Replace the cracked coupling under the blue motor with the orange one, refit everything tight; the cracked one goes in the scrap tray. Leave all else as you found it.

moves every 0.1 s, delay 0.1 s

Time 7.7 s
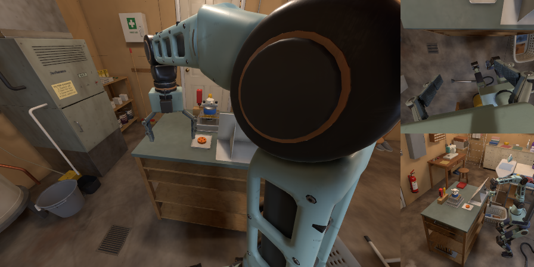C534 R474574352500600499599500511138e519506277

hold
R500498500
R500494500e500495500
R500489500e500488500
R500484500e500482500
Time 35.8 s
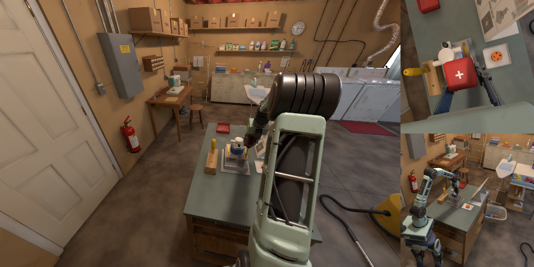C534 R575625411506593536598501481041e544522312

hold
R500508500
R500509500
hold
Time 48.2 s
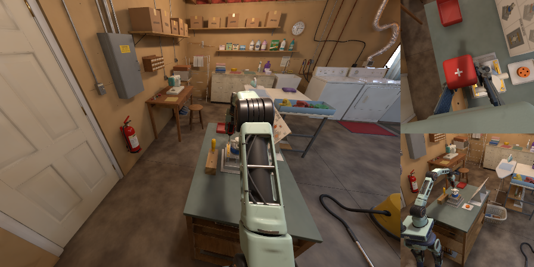C534 R552625445507592538598501481041e534541333

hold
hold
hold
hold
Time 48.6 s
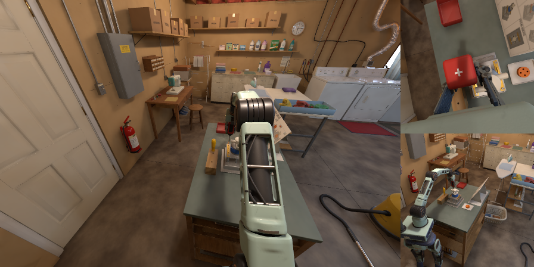C534 R552624445507592539598501481041e534541334

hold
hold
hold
R500509500
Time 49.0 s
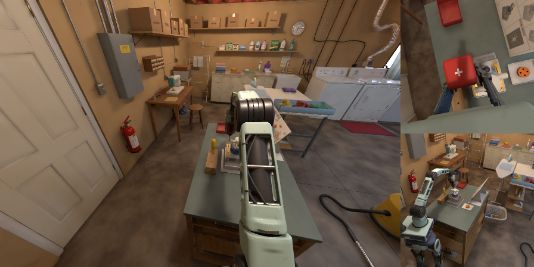C534 R552624445507592539598501481041e534541334

hold
R500509500
hold
hold
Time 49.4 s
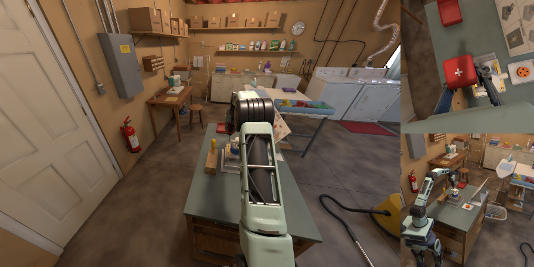C534 R552624445507592539598501481041e534541334

hold
hold
hold
hold
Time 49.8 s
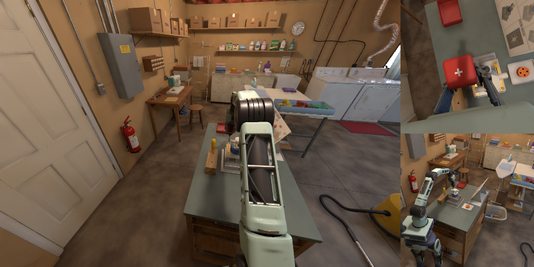C534 R552624445507592539598501481041e534541334

hold
hold
hold
hold
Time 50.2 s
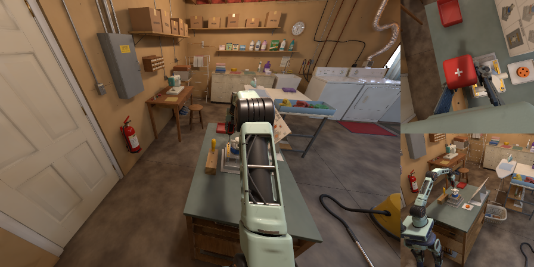C534 R552624445507592539598501481041e534540333

hold
hold
hold
hold
